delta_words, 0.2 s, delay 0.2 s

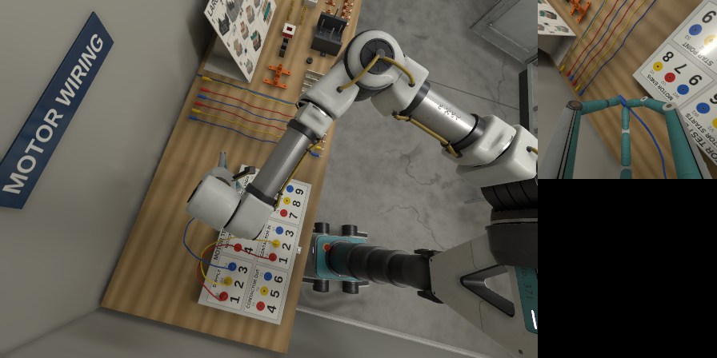R -51 700 191, 0 90 43, -2 43 -90, 10, tips 0 -20 200, 7 0 197, -7 0 196. Base. Camera 847, 11 96 24, 99 -12 0

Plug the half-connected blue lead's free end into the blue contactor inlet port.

R right 72 up 42 near 64 tipnear 32 open 1i485498494m515498494 B500500500
